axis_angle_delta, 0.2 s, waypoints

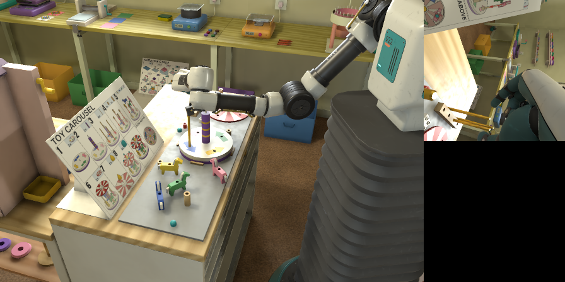R 535 -405 1019, -37 -68 -64, 87 -49 2, 24, tips 15 19 125, 16 73 125, 6 44 74, -10 40 66, -22 39 59. Base. Camera 607 792 1652, -10 -81 -58, -99 12 0

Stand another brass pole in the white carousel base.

position: -0.3 -3.2 0.1; rotation: 0.86 -0.39 0.32 7.7; gripper: 1.4; thumb: 0.0 0.8 0.0; index: 0.0 -0.5 0.0; middle: 0.0 0.0 0.0; ring: 0.0 0.0 0.0; little: 0.0 0.0 0.0
base: 0.0 -0.1 0.0
